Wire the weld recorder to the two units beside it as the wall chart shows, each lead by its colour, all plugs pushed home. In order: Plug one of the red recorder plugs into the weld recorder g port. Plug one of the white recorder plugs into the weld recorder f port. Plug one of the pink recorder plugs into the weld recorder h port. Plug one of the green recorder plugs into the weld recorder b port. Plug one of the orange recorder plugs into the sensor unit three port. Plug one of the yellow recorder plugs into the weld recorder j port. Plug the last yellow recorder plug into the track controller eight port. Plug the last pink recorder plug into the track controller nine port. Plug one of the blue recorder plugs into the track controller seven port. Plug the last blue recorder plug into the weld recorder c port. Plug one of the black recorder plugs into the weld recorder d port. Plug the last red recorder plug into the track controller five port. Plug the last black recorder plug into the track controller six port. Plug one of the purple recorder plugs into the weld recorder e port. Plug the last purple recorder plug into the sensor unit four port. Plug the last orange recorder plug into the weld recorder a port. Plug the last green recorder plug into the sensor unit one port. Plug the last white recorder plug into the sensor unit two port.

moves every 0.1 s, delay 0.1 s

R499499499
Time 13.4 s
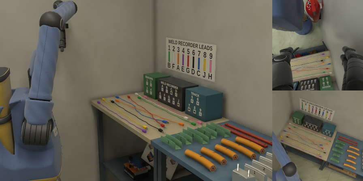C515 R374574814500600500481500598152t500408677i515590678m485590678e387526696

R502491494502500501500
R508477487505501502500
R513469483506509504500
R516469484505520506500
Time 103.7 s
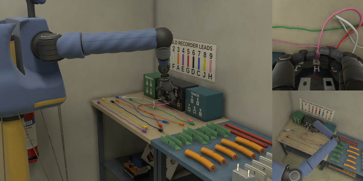C515 R553672805516597516447495584005t500485658i515511659m485515660e528547691

R504499504
R504498504e500500506
R503499503
R502499503500500500500
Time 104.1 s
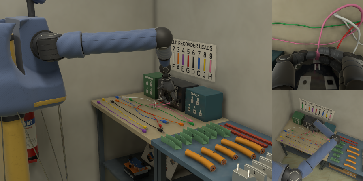C515 R555672806516597516447495584005t500485658i515511659m485514660e527547693

hold
hold
R506499505
R510499507
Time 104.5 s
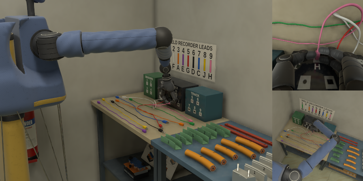C515 R555672806516597516447495585005t500485658i515511660m485515660e527547693

R509499507
hold
R504499504
R503499503
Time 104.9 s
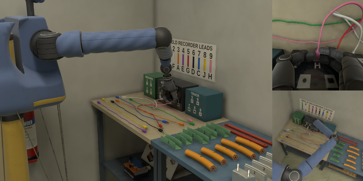C515 R556672807516598515447495585006t500485658i515512660m485514660e527548694

hold
hold
R506499505
R509499506
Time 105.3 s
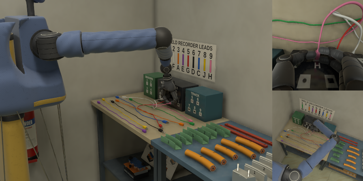C515 R556672807516597516447495585006t500485658i515512660m485514660e527548694

hold
hold
R506499504
R503499503
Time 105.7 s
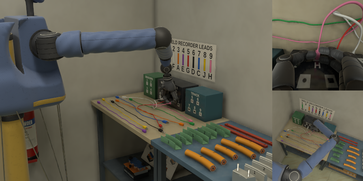C515 R556672807516598515447495584006t500485658i515512660m485514660e527548695

R502499502
hold
hold
R501499502t500515491i500490494m500486494
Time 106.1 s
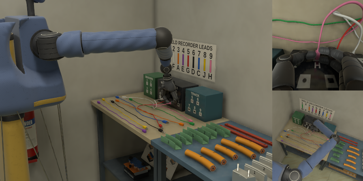C515 R556672807516597516447495584006t500485658i515512660m485514660e527548694

R499499501t500506496i500498497m500495497
Rt500495500i500507500m500504500
Rt500491501i500510500m500508500
Rt500490501i500511501m500509501
R497497499t500494501i500507501m500508502
